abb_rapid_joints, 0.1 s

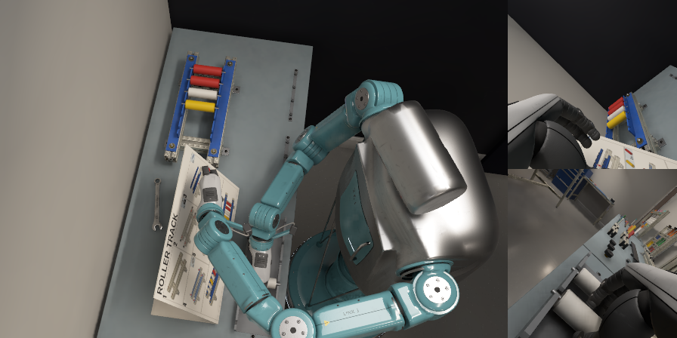R joints 27 10 -51 98 40 -61 -24, 376 73 808, 3 13 -99, 26 95 14, 25, tips 15 27 124, 21 67 125, 4 67 125. L joints 90 12 -92 77 127 -32 -49, 489 -139 1037, 2 -42 -91, -1 91 -42, 39, tips 15 -20 124, 21 -74 125, 4 -74 125. Torso joints 330. Base. Camera 511 419 2365, -10 -41 -91, -99 14 4
T_ROB_R: MoveAbsJ [26.6,10.2,-50.9,97.8,39.9,-60.9,-24.2], vmax, fine, tool0;
T_ROB_R: g_MoveTo 25.2;
T_ROB_R: Set_thumb [15.3,27.1,123.9];
T_ROB_R: Set_index [20.8,67.1,124.9];
T_ROB_R: Set_middle [4.1,67.5,125.1];
T_ROB_L: MoveAbsJ [90.3,12.4,-92.4,77.2,126.6,-32.4,-49.3], vmax, fine, tool0;
T_ROB_L: g_MoveTo 38.8;
T_ROB_L: Set_thumb [15.0,-20.0,124.3];
T_ROB_L: Set_index [20.6,-73.6,125.4];
T_ROB_L: Set_middle [3.9,-74.0,125.3];
Set_torso [329.5];
Set_base [0.0,0.0,0.0];

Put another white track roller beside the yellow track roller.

T_ROB_R: MoveAbsJ [27.3,10.2,-50.6,100.0,39.7,-63.1,-22.6], vmax, fine, tool0;
T_ROB_R: g_MoveTo 9.5;
T_ROB_R: Set_thumb [16.3,44.1,118.9];
T_ROB_R: Set_index [20.8,56.1,121.9];
T_ROB_R: Set_middle [4.1,60.5,123.1];
T_ROB_L: MoveAbsJ [90.5,14.5,-92.0,79.1,126.5,-32.9,-49.0], vmax, fine, tool0;
T_ROB_L: g_MoveTo 39.1;
T_ROB_L: Set_thumb [15.1,-19.7,124.3];
T_ROB_L: Set_index [20.6,-73.7,125.3];
T_ROB_L: Set_middle [3.9,-74.0,125.2];
Set_base [0.1,-0.2,0.0];
